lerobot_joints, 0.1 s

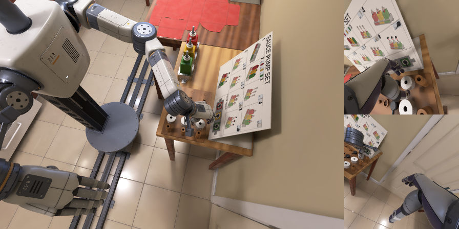R joints 17 111 13 114 105 -74 28, 431 -396 1194, 0 0 -100, 100 0 0, 96, tips 15 -12 123, 21 106 124, 4 106 125, -13 107 122, -28 104 102. L joints 82 -8 -84 49 43 -85 83, 695 -66 909, -1 -1 -100, -90 -43 1, 52, tips 15 -13 125, 24 -80 126, 6 -81 125, -10 -40 66, -21 -39 60. Torso joints 655. Base. Camera 656 -356 1626, -12 38 -92, 97 23 -3
{"right_j1.pos": 16.7, "right_j2.pos": 111.4, "right_j3.pos": 12.9, "right_j4.pos": 114.0, "right_j5.pos": 105.4, "right_j6.pos": -74.3, "right_j7.pos": 28.0, "right_grip.pos": 100, "right_thumb_x.pos": 15.0, "right_thumb_y.pos": -12.1, "right_thumb_z.pos": 123.1, "right_index_x.pos": 21.1, "right_index_y.pos": 105.7, "right_index_z.pos": 124.2, "right_middle_x.pos": 4.0, "right_middle_y.pos": 106.3, "right_middle_z.pos": 125.3, "right_ring_x.pos": -12.5, "right_ring_y.pos": 106.7, "right_ring_z.pos": 121.6, "right_little_x.pos": -28.1, "right_little_y.pos": 104.4, "right_little_z.pos": 102.2, "left_j1.pos": 81.9, "left_j2.pos": -7.9, "left_j3.pos": -84.3, "left_j4.pos": 48.6, "left_j5.pos": 43.3, "left_j6.pos": -84.7, "left_j7.pos": 83.4, "left_grip.pos": 55, "left_thumb_x.pos": 14.8, "left_thumb_y.pos": -12.9, "left_thumb_z.pos": 124.7, "left_index_x.pos": 23.8, "left_index_y.pos": -80.1, "left_index_z.pos": 125.5, "left_middle_x.pos": 6.1, "left_middle_y.pos": -80.6, "left_middle_z.pos": 125.1, "left_ring_x.pos": -10.1, "left_ring_y.pos": -40.3, "left_ring_z.pos": 66.1, "left_little_x.pos": -21.4, "left_little_y.pos": -39.3, "left_little_z.pos": 59.8, "t1.pos": 654.9, "forward.pos": 0.0, "left.pos": 0.0, "turn_left.pos": 0.0}

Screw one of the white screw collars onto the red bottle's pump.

{"right_j1.pos": 16.6, "right_j2.pos": 111.4, "right_j3.pos": 12.9, "right_j4.pos": 113.9, "right_j5.pos": 105.4, "right_j6.pos": -74.3, "right_j7.pos": 28.0, "right_grip.pos": 100, "right_thumb_x.pos": 14.9, "right_thumb_y.pos": -12.0, "right_thumb_z.pos": 123.1, "right_index_x.pos": 21.1, "right_index_y.pos": 105.6, "right_index_z.pos": 124.3, "right_middle_x.pos": 3.9, "right_middle_y.pos": 106.3, "right_middle_z.pos": 125.3, "right_ring_x.pos": -12.6, "right_ring_y.pos": 106.7, "right_ring_z.pos": 121.6, "right_little_x.pos": -28.2, "right_little_y.pos": 104.3, "right_little_z.pos": 102.2, "left_j1.pos": 81.0, "left_j2.pos": -7.8, "left_j3.pos": -84.6, "left_j4.pos": 48.7, "left_j5.pos": 42.8, "left_j6.pos": -84.2, "left_j7.pos": 83.8, "left_grip.pos": 55, "left_thumb_x.pos": 14.9, "left_thumb_y.pos": -12.7, "left_thumb_z.pos": 124.7, "left_index_x.pos": 23.4, "left_index_y.pos": -79.7, "left_index_z.pos": 125.5, "left_middle_x.pos": 6.1, "left_middle_y.pos": -80.4, "left_middle_z.pos": 125.4, "left_ring_x.pos": -10.2, "left_ring_y.pos": -40.3, "left_ring_z.pos": 66.2, "left_little_x.pos": -20.6, "left_little_y.pos": -39.3, "left_little_z.pos": 59.8, "t1.pos": 654.8, "forward.pos": 0.0, "left.pos": 0.0, "turn_left.pos": 0.0}
